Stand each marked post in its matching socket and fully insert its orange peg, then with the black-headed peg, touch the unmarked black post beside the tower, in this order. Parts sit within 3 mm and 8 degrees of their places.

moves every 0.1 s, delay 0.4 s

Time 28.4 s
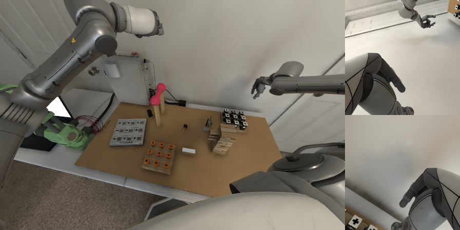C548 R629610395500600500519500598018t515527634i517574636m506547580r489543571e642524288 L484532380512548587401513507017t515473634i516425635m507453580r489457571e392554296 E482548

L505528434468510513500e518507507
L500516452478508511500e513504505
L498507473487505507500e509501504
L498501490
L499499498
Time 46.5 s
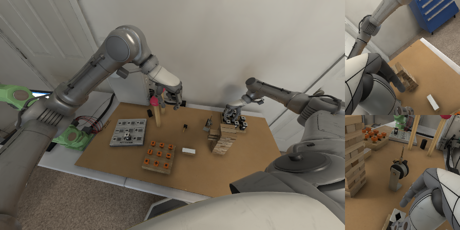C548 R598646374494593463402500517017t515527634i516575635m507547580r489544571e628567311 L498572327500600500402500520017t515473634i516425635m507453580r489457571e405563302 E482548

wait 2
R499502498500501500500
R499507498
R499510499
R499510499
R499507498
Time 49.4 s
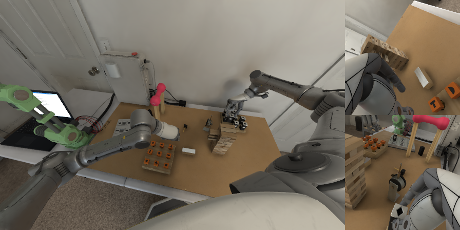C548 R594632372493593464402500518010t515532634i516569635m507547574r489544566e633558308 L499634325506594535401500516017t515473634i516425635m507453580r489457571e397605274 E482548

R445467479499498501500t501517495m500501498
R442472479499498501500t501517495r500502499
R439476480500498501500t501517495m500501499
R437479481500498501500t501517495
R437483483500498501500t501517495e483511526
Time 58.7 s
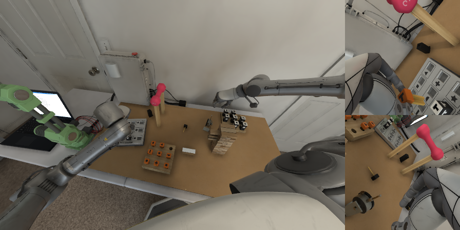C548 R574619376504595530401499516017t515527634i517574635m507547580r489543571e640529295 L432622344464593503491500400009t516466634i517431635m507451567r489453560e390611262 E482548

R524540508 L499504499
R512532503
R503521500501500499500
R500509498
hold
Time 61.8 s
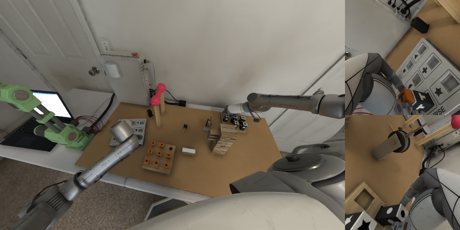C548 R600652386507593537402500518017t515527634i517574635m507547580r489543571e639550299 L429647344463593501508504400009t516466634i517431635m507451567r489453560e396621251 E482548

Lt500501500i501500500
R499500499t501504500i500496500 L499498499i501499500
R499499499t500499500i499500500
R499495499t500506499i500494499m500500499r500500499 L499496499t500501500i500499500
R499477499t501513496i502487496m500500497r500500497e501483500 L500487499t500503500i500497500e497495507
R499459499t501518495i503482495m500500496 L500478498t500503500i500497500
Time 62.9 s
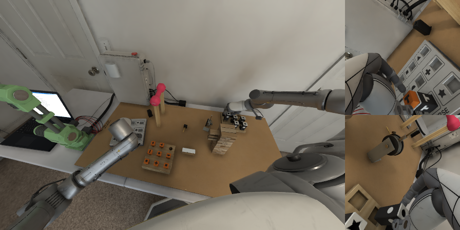C548 R600644386507593537402500519010t516532634i517570635m507547577r489543569e640543298 L429642343463593501508504400016t515470634i517426635m507451567r489453560e394619252 E482548

R457449496500499500500t501517495m500500497r500501497 L551497481498510487500m500500502r500501504e518510500
R451454496t501517495m500500497 L554504481497510487500m499500502e520511499
R448458497500499501500t501517495m500501497r500501498 L553509482497510487500e521513496
R445462497500499501500t501517495 L546516485497509488500m500499502e518513492
R444464497500499501500t501517495m500501498r500501499 L535519488497507490500m500499502
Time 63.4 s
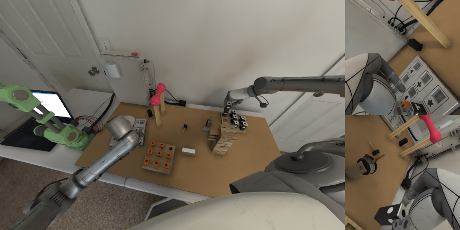C548 R590620386507593537402500519010t516532634i516570635m507547572r489544564e640529294 L442636340476597503499503400017t515473634i516426635m507453577r489456569e398621253 E482548

R442466496500499501500t501517495m500501499r500501499 L521518492498504493500
R441469496500498501500t501517495 L508514496
R440471496t501517495e482515533 L501510498500501499500
R440473496t501517495e478515536 L500508499
R438475496501498500500t501517495e472516540
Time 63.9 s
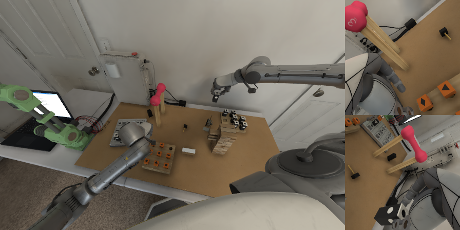C548 R563599384507593537401500517011t516532634i516570635m507548568r489545561e638527298 L469642332497600500483500402017t515473634i516426635m507453579r489456571e408628251 E482548

R437477496t501517495
R437480496500498501500t501517495
R437483496t501517495 L499499499
R436485495501498501500t501517495
R435488495501498500500t501517495
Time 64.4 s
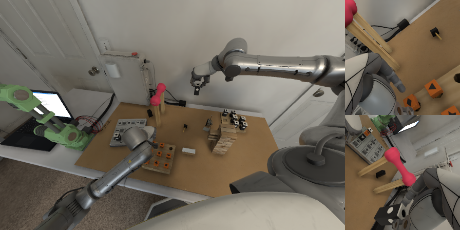C548 R531584382506593537401500514011t516532634i516570635m507549567r489546560e628535315 L471647331500600499481499402017t515473634i516426635m507453580r489456571e409629248 E482548

R434491495501498500500t501517495
R434494495t501517495e442505529
R434499495501498501500t501517495
R435503495501497501500t501517495
R436509496t501517495
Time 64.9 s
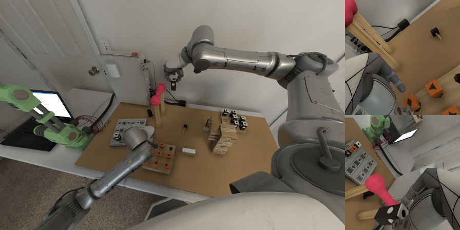C548 R498576380504593537401500512011t516532634i516570635m507549567r489546560e604542336 L472647331500600500481500402017t515473634i516426635m507453580r489456571e409629248 E482548

R437513496501498501500t501517495
R439520496501497501500t501517495
R441526496501497501500t501517495
R445533497501497501500t501517495
R449539497501496501500t501517495
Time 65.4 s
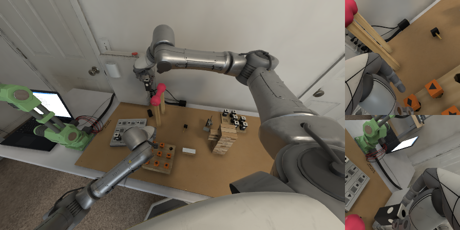C548 R464577378503593537400500508011t516532634i516570635m507549567r489546560e573545348 L472647331500600500481500402017t515473634i516426635m507453580r489456571e410629248 E482548

R455545497501496501500t501517495e456524493
R460550497501497501500t501517495
R466554498501497501500t501517495
R471558498501497501500t501517495
R476561499501497501500t501517495
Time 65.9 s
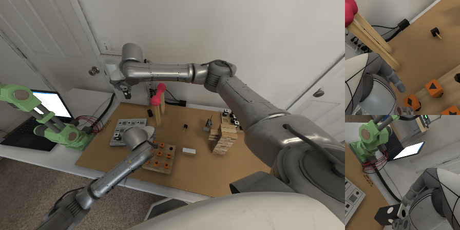C548 R433592376501593537400500503011t516532634i516570635m507549567r489546560e544555349 L472647331500600500481500402017t515473634i516426635m507453580r489456571e410629248 E482548

R482562499501497501500t501517495
R489558499t501517495
R495552500501498502500t501517495
R499540500t501517495
R502528500t501517495
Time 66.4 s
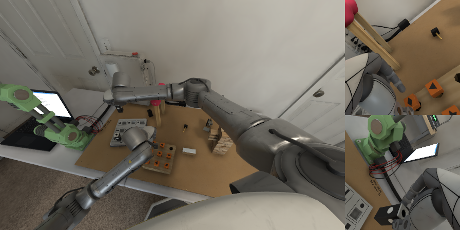C548 R414620375500593537400501498011t516532634i516570635m507549567r489546560e526570341 L472647331500600500481500402017t515473634i516426635m507453580r489456571e410629248 E482548

R503515500t501517495
R503505500500500500500t501517495
Rt501517495
Rt501517495
Rt501517495
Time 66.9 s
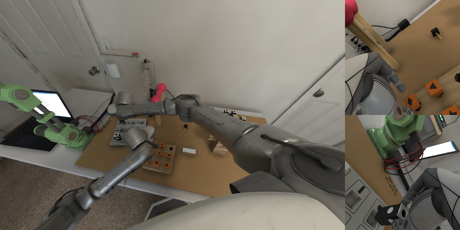C548 R410644375498593538400500495011t516532634i516570635m507549567r489546560e519582334 L472647331500600500481500402017t515473634i516426635m507453580r489456571e410629248 E482548

Rt500517495
R502499499t500517495
R503499499t500517495 L502499500
Rt500517495
Rt500517495
Rt500517495
Rt500517495
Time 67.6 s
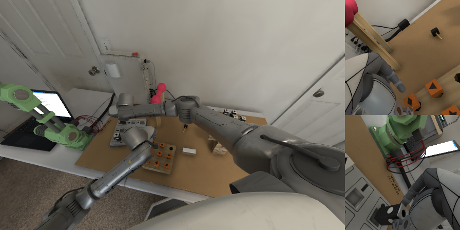C548 R411646375498593538400500495011t516532634i516570635m507549567r489546560e519583334 L472647331500600500481500402017t515473634i516426635m507453580r489456571e410629248 E482548

R501500499t500517495 L500501499
R501503499t500517495 L500506499
R500506499500499500500t500517495 L500510499501501500500
R500506499t500517495e494498499 L500512499
R501506499t500517495 L500511498
R502506500t500517495 L500507499
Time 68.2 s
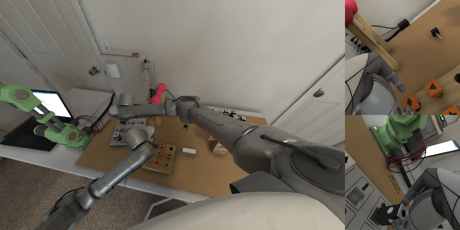C548 R411646375498593537400500495011t516532634i516570635m507549567r489546560e520583334 L472648331500600500481500402017t515473634i516426635m507453580r489456571e410629248 E482548

R501507499t500517495 L501504499
R501506499t500517495
R501504499t500517495
R501501499t500517495
Rt500517495
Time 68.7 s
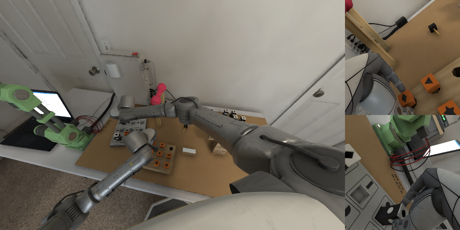C548 R411650375498593537400500494011t516532634i516570635m507549567r489546560e519584333 L472653331500600500480500402017t515473634i516426635m507453580r489456571e410630245 E482548

Rt500517495
Rt500517495
Rt500511497i502490497 Lt501498500i500503500
R501500499t500502500i500498500 L500500500t501496500i500505500
R501499499t500499500i500501500 Li500505500
L501501500t501496500i500505500
R501498499t500499500i500501500 L501500499i500505500
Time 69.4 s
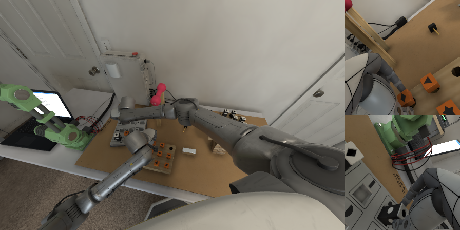C548 R411652375497593537400500494011t516532634i516569635m507549567r489546560e518585332 L472653331500600501480500402017t515473634i516426635m507453580r489456571e410630245 E482548

Lt500496499i500505498
R501493499t500498500i500502500 L500495499t501489497i502512496m500500497r500500497
R501483499 L501486499t502482495i503517494
R503473498 L501478499t502482495m500500496r500500497
R508466495499499500500i500501500m500499505r500498505 L501474499t501482494i502517494m500500497r500500497
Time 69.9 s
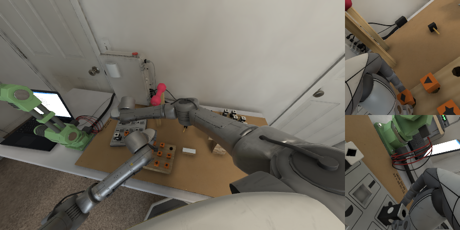C548 R411652375498593537400500494014t515530634i516571635m507549567r489546560e518585332 L472654331500600500480500402011t515469634i516431636m507453580r489456571e410631245 E482548

R517462490498498500500t500499500m500498508r500497507 L500477499500501500500t501482494m500500497r500500497
R530459483497496499500m500498508r500498508 L500486499500504500500t502482494m500500497r500500497
R542461478497494499500m500498505r500500506 L495495498500509500500t501482495m500500497r500499497
R551464476496494499500m500499503r500500504e556479518 L487499495499515500500t501482495m500500497r500499497
R555470476496495499500m499500502 L478499494499520500500t501482495m500500497r500499497
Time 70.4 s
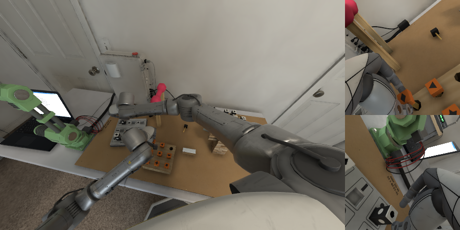C548 R412642374497593537400500493017t515528634i516574635m507548569r489545561e522581336 L472646331500600501480501402009t516468634i517432635m507452576r489456567e410629248 E482548

R557474478496495499500m499501502 L468498494500525500500t501482495m500500497
R559478479496495499500 L460497496500528500500t501482494m500500497r499499498
R561481481495496498500m500501502 L456495498500529499500t501482494m500499498
R563484483495497498500 L455493502500529499500t501482494
R564485485496498498500 L455491505500528499500t501482495m500499499r500499500
